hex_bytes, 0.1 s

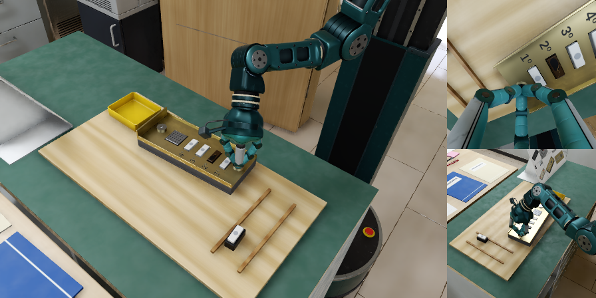R 64 670 639, -1 100 0, 10 0 99, 2, tips 0 -9 151, 8 5 151, -8 5 151. Base. Camera 1591, 3 70 71, 100 -4 0

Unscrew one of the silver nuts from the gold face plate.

8038047FB80A7FF534F32800800800800800800800800800800800800
